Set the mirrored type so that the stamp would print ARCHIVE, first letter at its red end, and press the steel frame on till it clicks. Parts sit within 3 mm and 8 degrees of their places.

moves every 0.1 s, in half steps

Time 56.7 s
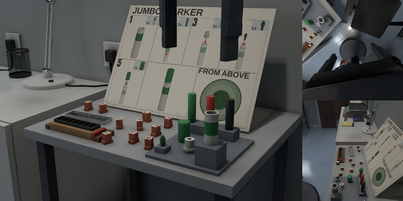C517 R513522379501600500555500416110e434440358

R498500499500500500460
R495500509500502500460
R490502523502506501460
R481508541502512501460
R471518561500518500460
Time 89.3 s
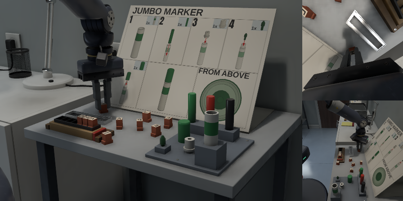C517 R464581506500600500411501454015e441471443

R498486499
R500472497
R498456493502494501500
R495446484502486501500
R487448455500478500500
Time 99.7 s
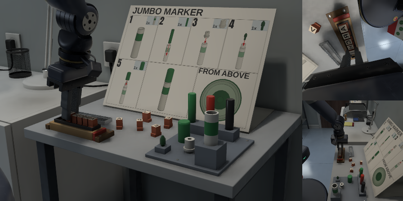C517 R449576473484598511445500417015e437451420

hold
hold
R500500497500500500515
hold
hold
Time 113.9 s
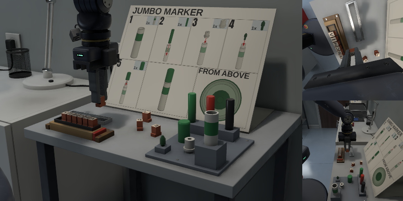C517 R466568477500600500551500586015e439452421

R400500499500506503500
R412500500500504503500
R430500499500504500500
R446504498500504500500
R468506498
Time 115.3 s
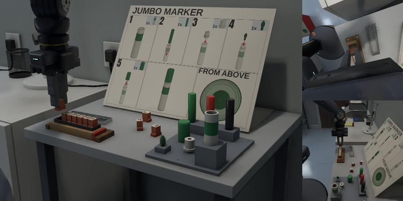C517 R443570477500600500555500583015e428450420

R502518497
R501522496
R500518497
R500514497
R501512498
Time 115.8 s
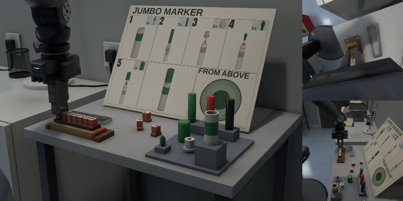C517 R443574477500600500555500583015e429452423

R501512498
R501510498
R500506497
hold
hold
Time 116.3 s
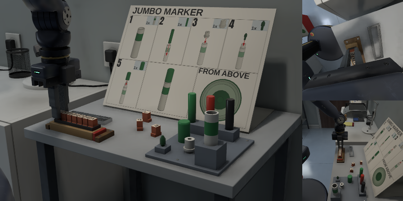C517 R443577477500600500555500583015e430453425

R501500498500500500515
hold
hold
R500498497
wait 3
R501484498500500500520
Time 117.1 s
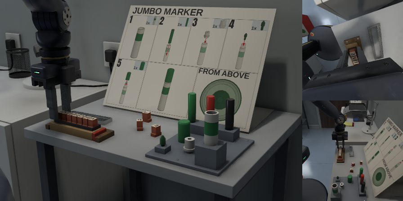C517 R443577477500600500555500583030e430453425

R503470500
R514466511
R530472526500498500500
R548480539500496500500
R557488547500496500500
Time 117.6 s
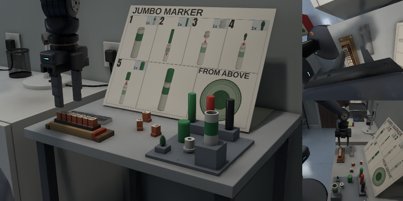C517 R449570482500600500554500584050e431452424

R556504546502496501500
R549520541502494501500
R530532523
R513536510501498498500
R503528500
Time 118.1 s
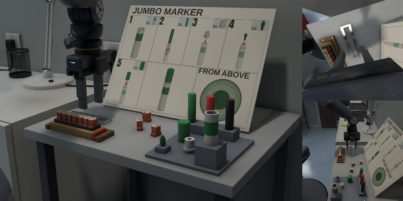C517 R459575491499600500551500586050e438460432

R500514497
R500504497
hold
hold
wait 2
R492504501500498500500
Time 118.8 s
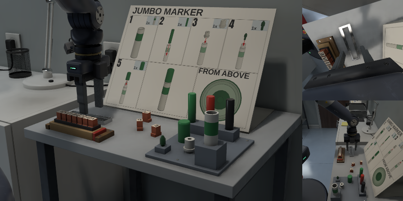C517 R459578491500600500551500586050e438461433

R485512503
R488520503
R496524499
R500520497
R501512498
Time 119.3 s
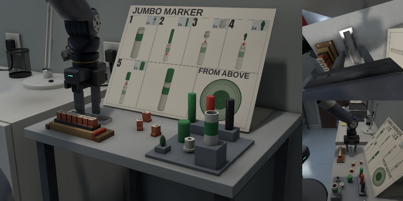C517 R457583492500600500550500587050e438463436

R500506497
hold
hold
R500498500500500500471
hold
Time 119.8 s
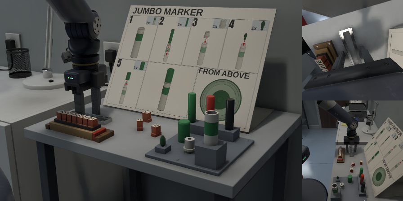C517 R457584492500600500550500587045e438464437

hold
R500498497
hold
hold
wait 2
R500486497
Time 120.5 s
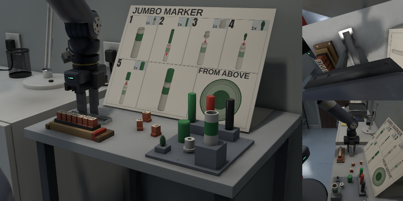C517 R457583492500600500550500587032e438464437

R500472497
R500456497502500497500
R499444492506502495500
R495444464510504490500
R492452435513506487500
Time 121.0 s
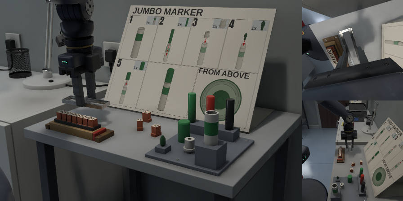C517 R457572489504600505551494586032e435456428

R487470425514506488500
R487486422514504488500
R490498434511502489500
R492502448506502492500
R496506469502502497500
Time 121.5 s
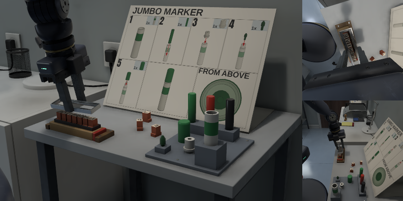C517 R453569470515598516553479582032e429445412

R499508484501502498500
R500506493
hold
hold
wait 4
R500508500
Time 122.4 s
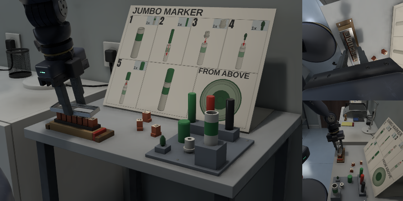C517 R454570469515598516554478582032e429445412

R500516500
R501516498
R502510497
R505506496
R506502495502500501500
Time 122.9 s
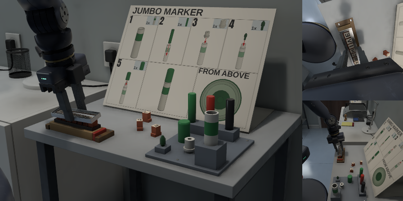C517 R454574469515598516554478582032e430447415

R504500495504500505500
R501500498505500506500
R503502502
R505502504
R503504502498500503500
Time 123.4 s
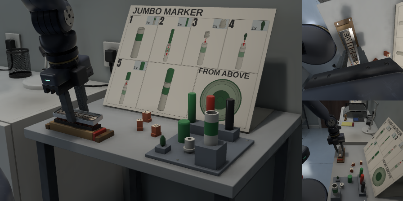C517 R455574469512598518554478581032e431447415

R500504500494500505500
R500506500486500512500
R500506497475500519500
R501506498473500522500
R500506500474500520500
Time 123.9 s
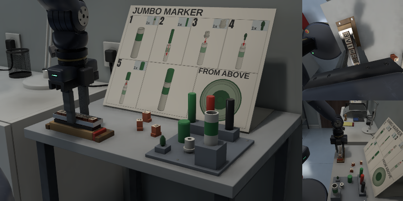C517 R455576469501600504555496583032e435451420

R497504498485500513500
R495502496496500502500
R497502498506500492500
R498504499511500489500
R500502497509500492500
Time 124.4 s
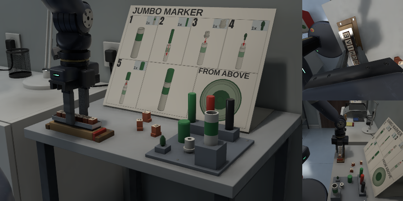C517 R454578469498600499555502583032e436452422

hold
hold
hold
R501504498
R501510498
R501512498
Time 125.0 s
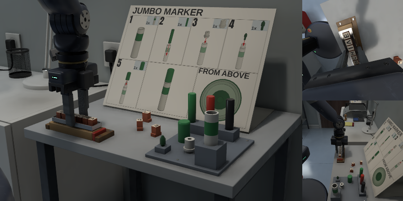C517 R454578469500600500555500583032e435452422

R501518498
R501522498
R501522498
R501522498
hold
R501516498
R501510498
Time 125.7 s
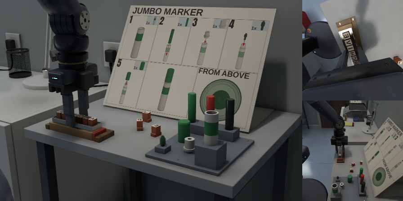C517 R454578469500600501556500583032e436452422

R501508498
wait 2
R501502498
R501498498
R501494498
R501490498
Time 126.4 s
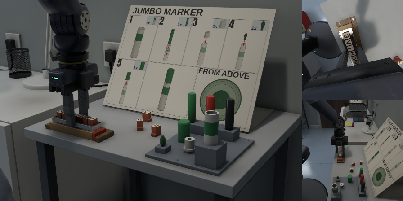C517 R454578469500600500555500583032e435452422

hold
hold
hold
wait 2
R500502497
R500508497500500500517
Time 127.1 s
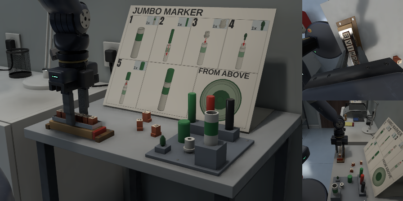C517 R454578469500600500556500583032e435452422

hold
hold
hold
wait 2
R501482498
R501462498
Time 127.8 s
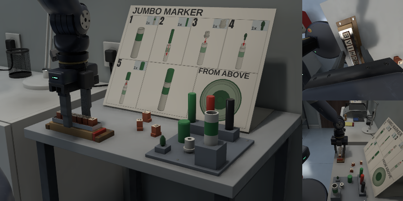C517 R454577469499600500556500583049e435452421

R501436498
R498418499
R498412496
R496418492
R497434490
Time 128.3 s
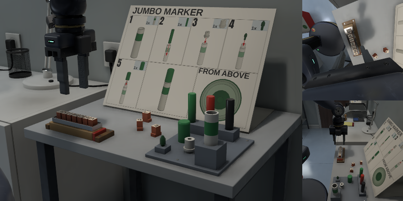C517 R454557469500600500556500583049e430444408

R496458489
R498480493
hold
hold
hold
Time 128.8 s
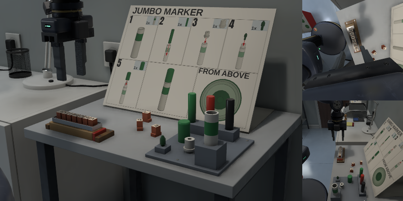C517 R453551467499600500555500583049e428442404

hold
hold
hold
hold
hold
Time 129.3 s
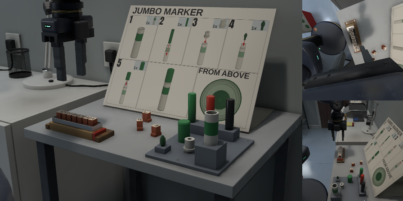C517 R453551467499600500555500583049e428442404

hold
hold
hold
hold
hold
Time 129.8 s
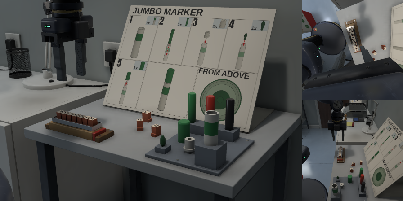C517 R453551467499600500555500583049e428442404

done
